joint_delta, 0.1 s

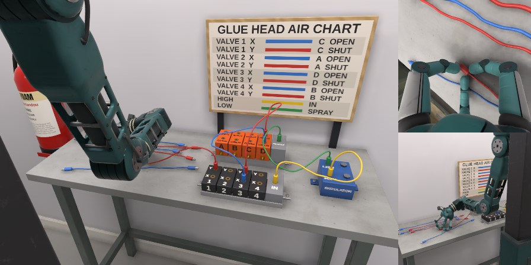R joints -12 11 77 68 -80 92, 428 243 7, -2 47 -88, 1 -88 -47, 20, tips 0 -19 136, 16 9 136, -16 9 136. Torso joints 766. Base. Camera -189 -326 534, 80 35 -48, 37 -93 -5

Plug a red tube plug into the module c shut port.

R497503479503510484495t500504500i497498500m503498500
